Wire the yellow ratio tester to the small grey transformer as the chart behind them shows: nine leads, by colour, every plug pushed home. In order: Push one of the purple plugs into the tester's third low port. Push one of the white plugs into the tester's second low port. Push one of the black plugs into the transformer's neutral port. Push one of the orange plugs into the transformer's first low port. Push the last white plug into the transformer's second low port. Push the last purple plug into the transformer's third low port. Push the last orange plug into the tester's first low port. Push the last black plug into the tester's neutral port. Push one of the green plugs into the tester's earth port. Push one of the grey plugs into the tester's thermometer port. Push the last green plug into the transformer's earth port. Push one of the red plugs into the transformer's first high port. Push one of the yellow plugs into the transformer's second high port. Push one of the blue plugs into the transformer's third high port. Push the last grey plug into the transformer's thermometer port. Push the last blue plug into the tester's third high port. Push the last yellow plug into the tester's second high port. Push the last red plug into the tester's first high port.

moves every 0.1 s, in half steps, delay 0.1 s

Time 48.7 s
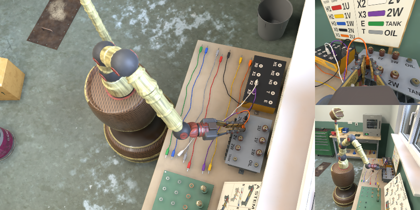C567 R525915379593535511512500401012e413810419

hold
hold
hold
hold
R496494501500502503500
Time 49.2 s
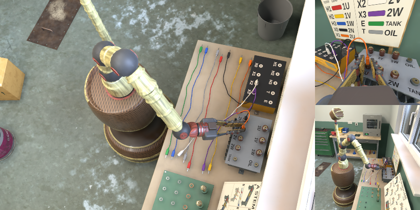C567 R524915379593535511512500401019e413810419

R487486500501500504500
R475474498502496506500
R459462492504486515500
R447452487506474526500
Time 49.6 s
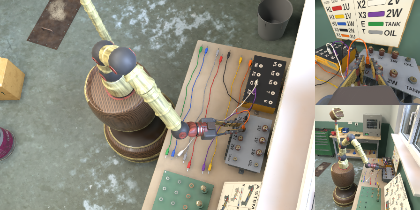C567 R522913379592538512513502401019e411808420

R440458482507468536500
R439474481506464545500
R436492481500464552500
R429510479494464560500
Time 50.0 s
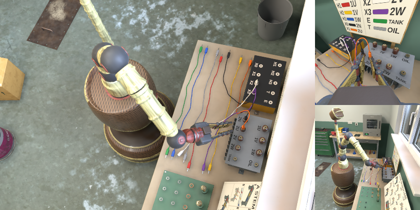C567 R510905376575557533532512406019e406803418

R424520481486468564500
R420526483478472563500
R418528490468476561500
R417532494460480558500
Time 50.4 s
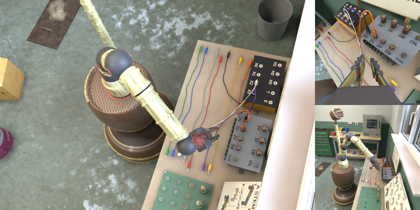C567 R494909371533586539546521414019e410804416

R415534496450484550500
R412534496444484542500
R409536498440486535500
R409538498437486527500
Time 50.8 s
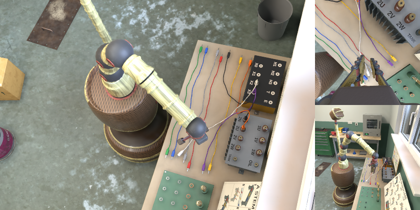C567 R476917369495600508550509414019e410800426

R421544496445488518500
R438548495457490511500
R459548492471494506500
R482540494486496502500
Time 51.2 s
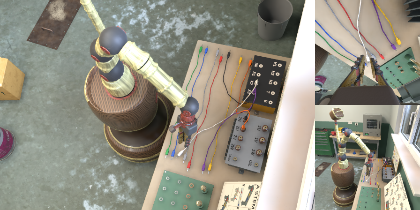C567 R459927368483593468557484420019e405797437

R493526495
R496512498498500501500
hold
hold
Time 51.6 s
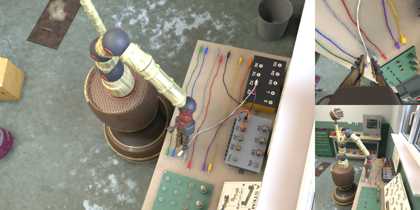C567 R457934366482591462559479422019e407799436

hold
hold
R497498500501500502500
R495500494504500507500
R491504484507500520500
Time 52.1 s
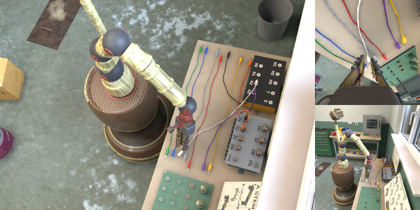C567 R457934366481591462559480422019e407799435

R488508476510502531500
R488512476509502529500
R489516481505500522500
R489518491502498512500
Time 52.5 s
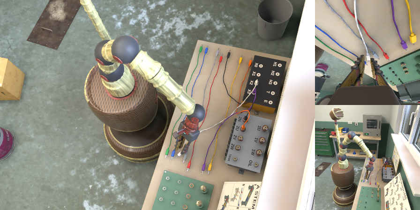C567 R455936362465588469560496420019e417804428

R490516498500498503481
R494510500
R498506501
hold
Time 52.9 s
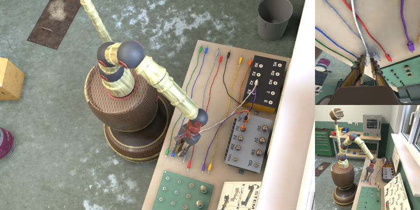C567 R453940360460587469561500421019e420807425

hold
hold
hold
hold
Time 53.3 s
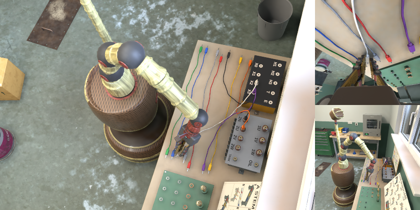C567 R453941360460587469561500421012e420808425

hold
hold
R498494501
R498490501
